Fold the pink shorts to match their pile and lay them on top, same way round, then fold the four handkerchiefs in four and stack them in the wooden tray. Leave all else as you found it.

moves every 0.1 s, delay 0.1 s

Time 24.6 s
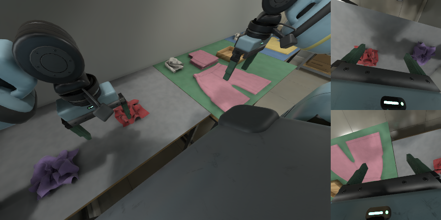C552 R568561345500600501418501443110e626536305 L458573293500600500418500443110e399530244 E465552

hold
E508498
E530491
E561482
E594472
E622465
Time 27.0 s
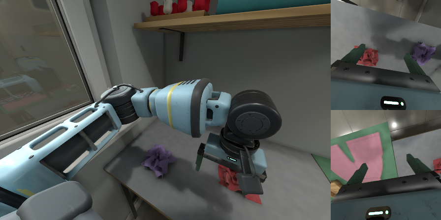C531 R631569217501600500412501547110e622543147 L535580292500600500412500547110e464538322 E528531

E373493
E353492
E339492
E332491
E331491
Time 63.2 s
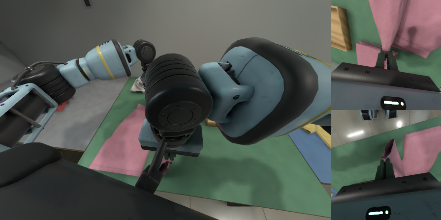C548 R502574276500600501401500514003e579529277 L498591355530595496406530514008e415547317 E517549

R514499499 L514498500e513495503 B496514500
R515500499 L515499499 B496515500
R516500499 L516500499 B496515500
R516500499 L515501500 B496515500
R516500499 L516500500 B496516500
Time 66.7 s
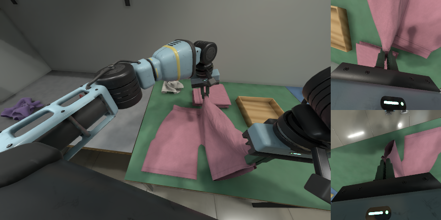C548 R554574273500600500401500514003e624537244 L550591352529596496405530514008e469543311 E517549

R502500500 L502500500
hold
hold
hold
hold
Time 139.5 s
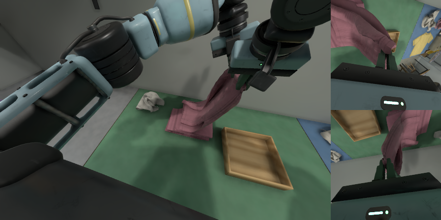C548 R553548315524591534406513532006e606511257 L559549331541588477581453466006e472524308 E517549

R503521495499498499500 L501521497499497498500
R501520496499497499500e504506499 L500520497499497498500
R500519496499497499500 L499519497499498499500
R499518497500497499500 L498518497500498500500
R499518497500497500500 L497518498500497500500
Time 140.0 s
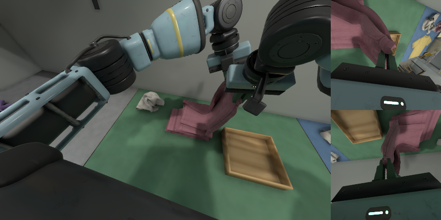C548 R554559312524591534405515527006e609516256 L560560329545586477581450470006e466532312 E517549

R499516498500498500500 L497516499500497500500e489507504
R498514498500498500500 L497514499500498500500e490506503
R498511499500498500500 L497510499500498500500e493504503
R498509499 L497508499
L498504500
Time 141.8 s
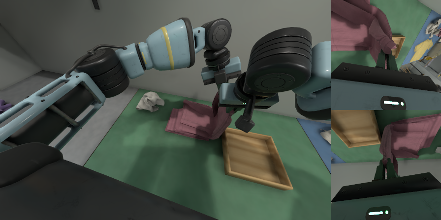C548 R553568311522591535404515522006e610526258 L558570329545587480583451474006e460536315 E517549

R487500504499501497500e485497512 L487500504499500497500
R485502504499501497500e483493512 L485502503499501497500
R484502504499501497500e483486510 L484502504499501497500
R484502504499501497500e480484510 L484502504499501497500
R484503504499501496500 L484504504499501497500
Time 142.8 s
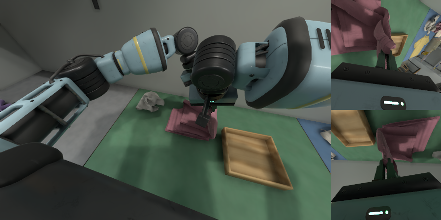C548 R537571315534589531407528524006e590519270 L542573333554581476577441474006e442544319 E517549

R485509504499501497500 L485510503499501497500
R486510504499500497500 L486509504499501497500
R487511503499500497500 L487510503
R487510503499500497500 L487510503499500498500
R487511504499500497500 L487512503499500498500
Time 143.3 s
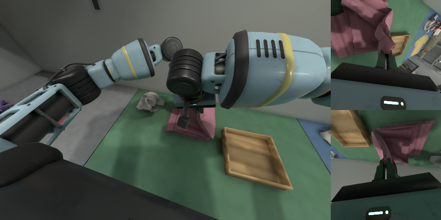C548 R529577318540587529409534524006e579520275 L535578335557578474574437474006e433549318 E517549

R487512504499500497500 L487512503499500498500
R488513503499500497500 L487513504499500498500
R488513503499500497500 L488513503499500498500
R488513503499500497500 L488514503499500498500
R489514503499500497500 L489513503500500498500
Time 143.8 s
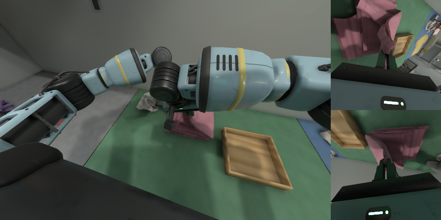C548 R522583320545585527411540524006e569524278 L528585337560575473571434475006e426555317 E517549

R490515503499500497500 L489514503499500498500
R490514503500499497500 L490514502499500498500e489507497
R490514503500499498500 L490515502499500498500e489507497
R491515503499500498500e484507502 L490515502500500498500e491508497
R491515502 L490515502500500498500e492509496
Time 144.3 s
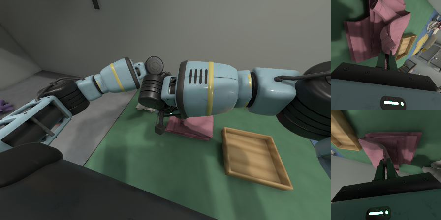C548 R517591321549583526413544523006e561529280 L522593338563573472569432476006e420559316 E517549

R491515502500500498500 L491515502499500498500e493509496
R492516502500500498500 L492516502499500498500
R492516502 L492516502
R493514502500500499500e492519501 L493514503500500498500
R494512502e494522501 L495512502
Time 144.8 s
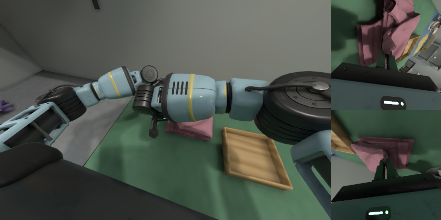C548 R512600322552582525415547522006e553534281 L517601339565571472567429477006e416564313 E517549

R496510501499500499500e496517500 L496510501
R498506500e497510500 L497507500
R499503500
hold
hold
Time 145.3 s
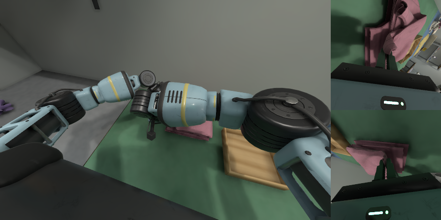C548 R510604323553581524415549522006e551542281 L515606340566570472566428477006e414567312 E517549

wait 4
R499502500 L499502500
R498505501501500501500 L498504501500500501500
R497507501 L497505501500500502500
R498507501500500501500 L498504500
R498506500500500502500 L498504500500500501500
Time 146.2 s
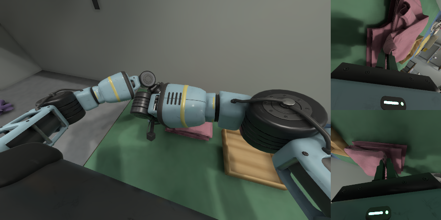C548 R509606323552582525415548523006e551543281 L515607340565571472567429477006e414567312 E517549

R498505500 L498504501501500502500
R499504501501500501500
hold
R500500500 L499501500
hold
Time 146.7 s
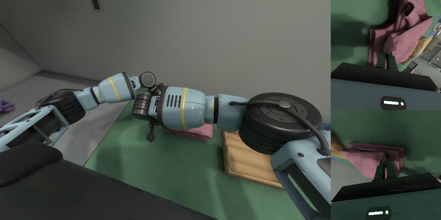C548 R509608323551582525414546523007e551544281 L514609340563572472568431476006e414567312 E517549

hold
hold
L500500500
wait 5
R499501500500500501511 L500500500500500501512
R499501500500500502500 L499500500500500502500
R499501500501500503500 L499500501501500503500
R498501501501500503504 L498501501501500503504
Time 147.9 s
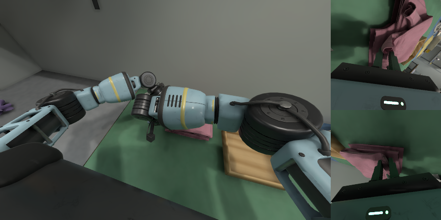C548 R508608323549583525413544523017e551544281 L514609340562573473569432476018e415566312 E517549

R495501502501500504500 L494501501501500504500
R490501503502500507500 L489502503502500507500
R486501504503500508500 L487501505503500508500
R485501505503500508500 L486501505503500509500
R485501505503500509500 L484501505503500509500e497487503
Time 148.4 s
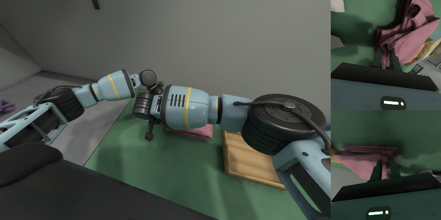C548 R504608325541587528409534524022e553545281 L510609342555580475576440474022e414563313 E517549

R485500504503500510500 L484500504503500510500
R486499504504500510500 L485498504503500510500
R486496504504500509500e504498500 L487496504503501509500
R488490503503499509500e507494500 L489490503503500508500
R490484502503499509500 L491483502502500507500
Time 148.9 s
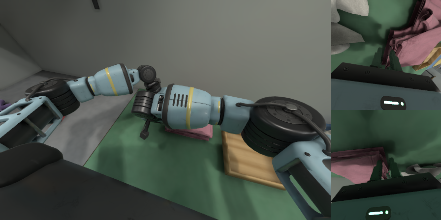C548 R496608327525591534405517526022e554546281 L502609344539590480585456470022e413557315 E517549

R494476501503500508500 L494475500502500506500
R496469499502500508500 L496470499502500505500
R498468498502500507500 L498468499501500504500
R499472498502500505500 L499472498500500503500
R500484499 L500483498
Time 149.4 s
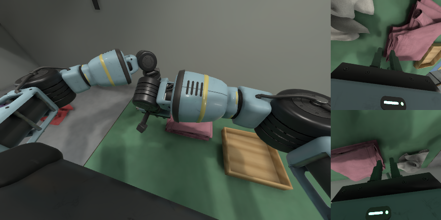C548 R493595327511591539403501526021e561541281 L498595344530594484589466469022e414549316 E517549

R500495500500500501500
hold
hold
R503499497498499500500e502495500 L497499500500497501500
R506497493496498500500 L494498499500492503500
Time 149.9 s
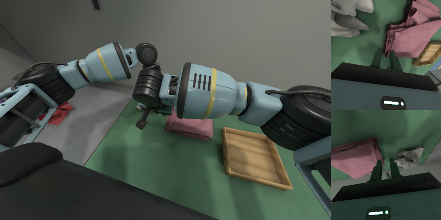C548 R493590327509591540403498526021e562540281 L498591344529594484589467469022e414547316 E517549

R510496490495497500500 L490496499501488504500e490491498
R513496488494497501500 L488496499501486505500
R516495486493496501500 L486495498500485505500
R517495485493495501500 L485496497500484506500
R518495485493495500500 L483496497500483506500
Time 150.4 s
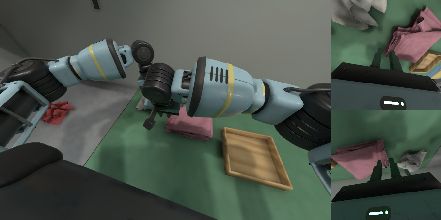C548 R499588321506595531402499521021e569538280 L493589343524596490596475489022e410544315 E517549

R520496484492496500500 L483496496500482506500
R521496484492496501500 L483496496500482506500
R521497484492495501500 L484496496500483506500
R522497484492495500500 L483497496500483507500e492491497
R523497484492496500500e521498492 L482497495500483507500
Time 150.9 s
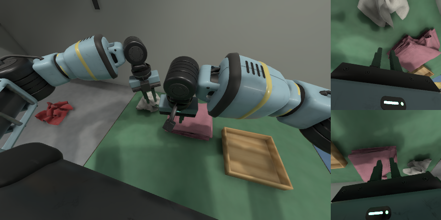C548 R510586313502598518401500512021e581539277 L484587341515599497597486521022e404541313 E517549

R524497484492496501500e524498490 L482497494499483506500
R525497484493495501500 L482498494500483506500
R526499484492495501500 L482500494500483506500
R526499484493496500504 L481499494500483506503
R526500485495496500500 L482499494499482504500
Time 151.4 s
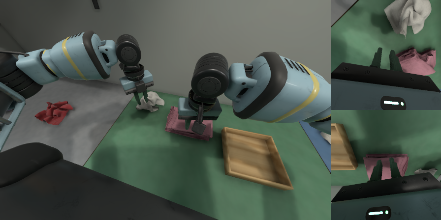C548 R523584304500600504400500502021e594539271 L474586338504600500586497551022e399537311 E517549

R528500485498495500504 L482500493500482502506
R529500485499494500500 L482500492500482501500
R530500485499494500504 L482500492500482500504
R531500485500495500500 L482500492500482500500
R532501484500495500504e528499474 L481500492500482500504
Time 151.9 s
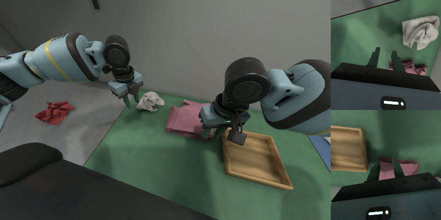C548 R539584296500600500400500493033e608541262 L464585335500600500563500577033e391537307 E517549

R534501484500494500500 L481500491500482500500
R535501484500494500504 L481501491500482500504
R536502484499495500500 L481501490499482500500
R537501484499495500504 L480501490499481500504
R538502483500495500500 L480501490500481500500
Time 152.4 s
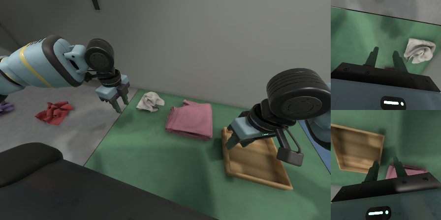C548 R558585287500600500402500482041e622542246 L454586330500600500534500594041e382538301 E517549

R538502483500494500500 L480501490500482500500e483496484
R536502485500495499500 L481501490500484500500e484497484
R532503487500496499505 L483501491500485500505
R526503489500496500500 L486502493500488500500
R520502492500497500500 L490501495500491500500
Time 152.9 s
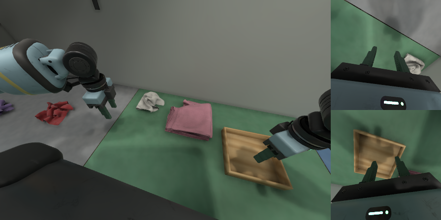C548 R577586279500600500404500473050e633543226 L443587325500600500501500600050e372538292 E517549

R511501496 L495501497
hold
hold
R500500500
E499500
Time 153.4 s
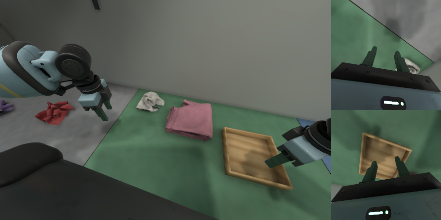C548 R583587277500600500404500470050e635543220 L440587323500600500493500600050e370538289 E517549

E486496
E463490
E431482
E400474
E374466
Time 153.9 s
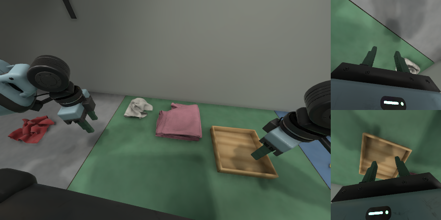C546 R573588290500600500411500454050e634544244 L425588311500600500476500597050e362539265 E507546

E354461
E343458
E341458
E348460
E364464
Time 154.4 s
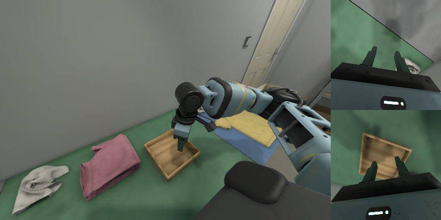C534 R507592323500600500471500404050e583548335 L389592231500600500413500550050e379544154 E461534

E388470
E419478
E452487
hold
hold
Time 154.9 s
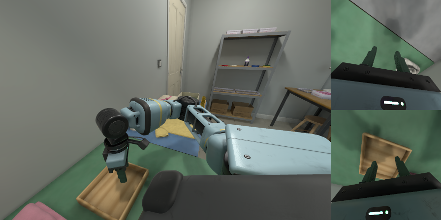C526 R460595315500600500521500402050e521551362 L402595177500600500400500502050e430547104 E432526

hold
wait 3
B499500500
B494499500
B484498500
B472498500
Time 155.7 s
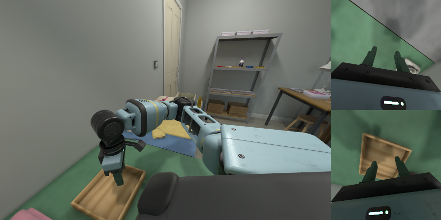C526 R459595314500600500523500403050e519551362 L403596175500600500400500500050e432547103 E431526

R503499499500500500500 B460497500
B451496501
B444494501
B439494500
B436494500
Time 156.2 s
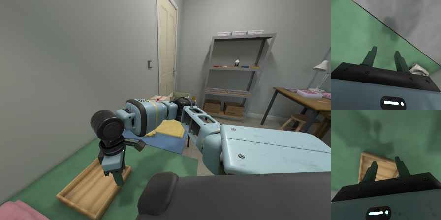C526 R459595314500600500523500403050e519552362 L403596175500600500400500500050e432547103 E431526

B435494500
B436494501
B440495501
B446495500
B453495500
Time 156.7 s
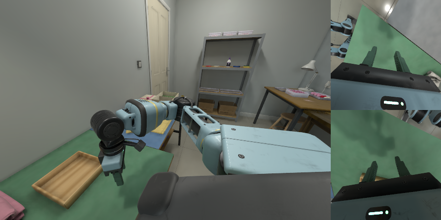C526 R459595314500600500523500403050e518552362 L402595175500600500400500500050e431547103 E431526

B463496500
B474498500
B485499500
hold
B499497496
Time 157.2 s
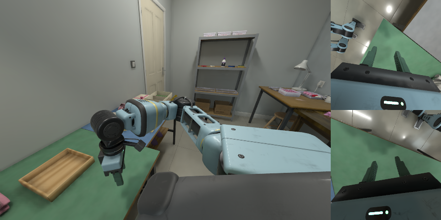C526 R458595314500600500523500403050e518552362 L402595175500600500400500500050e431547103 E431526

B498493490
B495489485
B493486480
B491482474
B489479469
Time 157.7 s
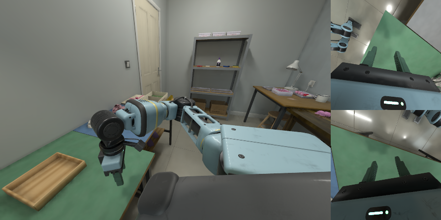C526 R459595314500600500523500403050e518552362 L403596175500600500400500500050e432547103 E431526

B488476465
B486473460
B485471456
B484468453
B483466451
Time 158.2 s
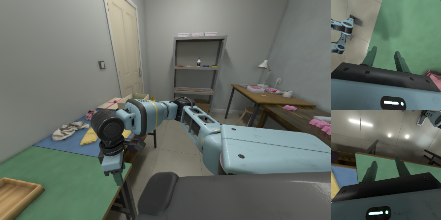C526 R459595314500600500523500403050e519552362 L403596175500600500400500500050e432547103 E431526

B482465448
B481464446
B481463445
B481463445
B481463445
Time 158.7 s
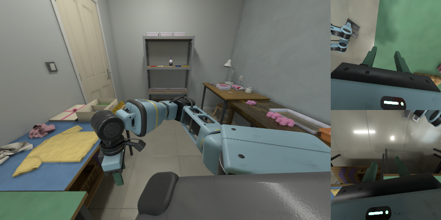C526 R459595314500600500523500403050e518552362 L403596175500600500400500500050e432547103 E431526

B481463445
B481463446
B482465447
B483466449
B484468452
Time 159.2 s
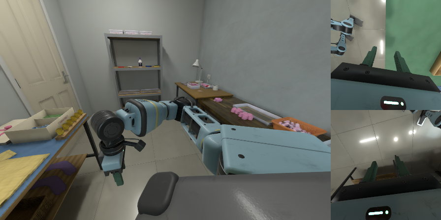C526 R459595314500600500523500403050e518552362 L403595175500600500400500500050e431547103 E431526

B485470456
B486473460
B488475463
B489478468
B491481473
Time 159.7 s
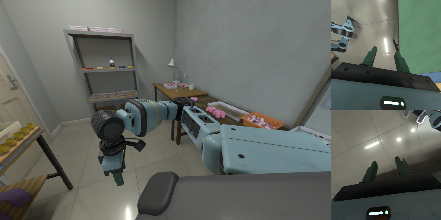C526 R459595314500600500523500403050e518552362 L403595175500600500400500500050e431547103 E431526

B493485478
B495489483
B496493488
B498496494
hold
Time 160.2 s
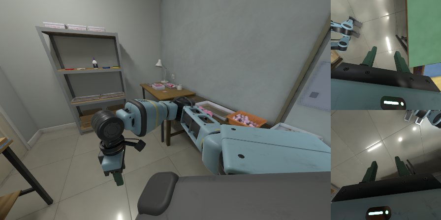C526 R459595314500600500523500403050e518552362 L403595175500600500400500500050e432547103 E431526

hold
hold
hold
hold
E503500
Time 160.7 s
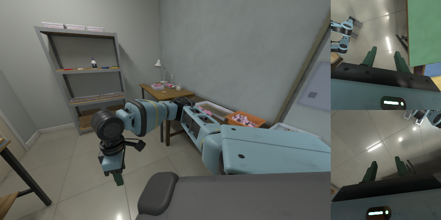C526 R459595314500600500523500403050e518552362 L403596175500600500400500500050e432547103 E431526

E518501
E545502
E578503
E609504
E633505
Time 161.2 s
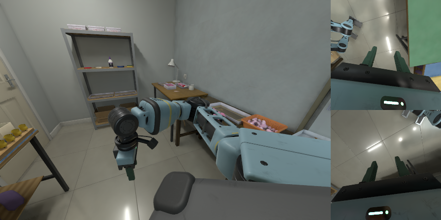C526 R473595319500600500508500400050e539551357 L396595191500600500401500516050e413547115 E440526

E646506
E647506
E636506
E615505
E585503
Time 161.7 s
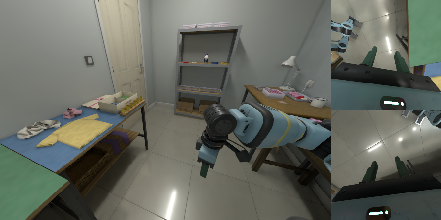C528 R542595312500600500438500422050e617551295 L398595270500600500438500579050e360546203 E483528

hold
hold
hold
hold
hold
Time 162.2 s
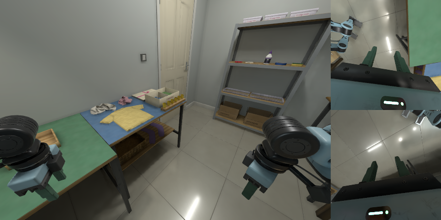C528 R565594296500600500418500443050e632551258 L415594298500600500464500593050e359546244 E500529

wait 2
E503500
E517500
E542500
E574500
E605500
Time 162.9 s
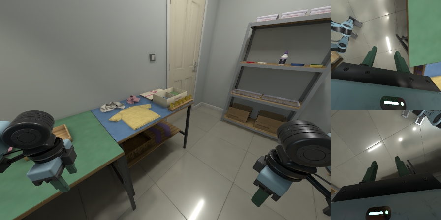C528 R572594289500600500412500452050e634551244 L423594306500600500473500596050e361546259 E506529

E630500
E647500
E655500
E652500
E640500
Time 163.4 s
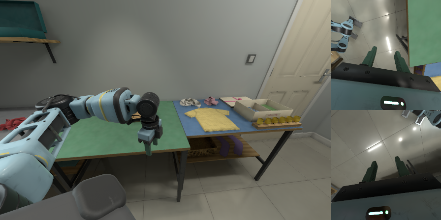C528 R594594225500600500403500522050e611551150 L495594336500600500544500590050e417546342 E547529

E619500
E590500
E556500
hold
hold
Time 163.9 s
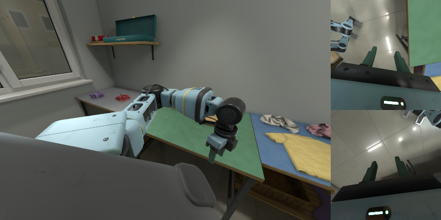C528 R579594176500600500428500569050e555551103 L551594323500600500584500554050e488546368 E578529

hold
hold
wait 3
B499502502
B498506507
B496510514
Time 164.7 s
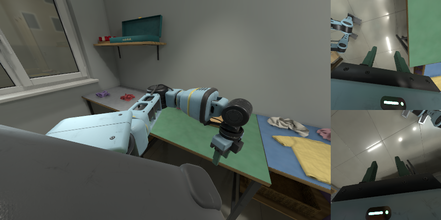C528 R578594174500600500430500571050e552551102 L553594322500600500585500552050e491546368 E580529

B494514520
B491518525
B490522530
B488526535
B487529540
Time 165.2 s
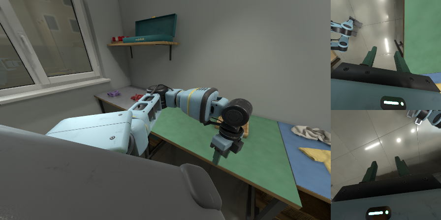C528 R578594174500600500430500571050e552551100 L553594322500600500585500552050e494546367 E580529

B485531543
B484533546
B483535549
B483536550
B482537551
